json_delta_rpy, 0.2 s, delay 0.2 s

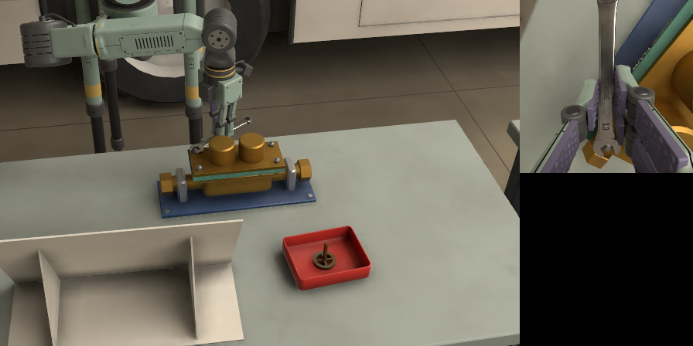R 566 226 126, 0 0 -100, 73 68 0, 13. Base. Camera 1890 253 1130, -76 4 -65, 2 100 3

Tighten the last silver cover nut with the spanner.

{"arm": {"position": {"x": -3.2, "y": 14.3, "z": 21.1}, "grip": 0.00}}
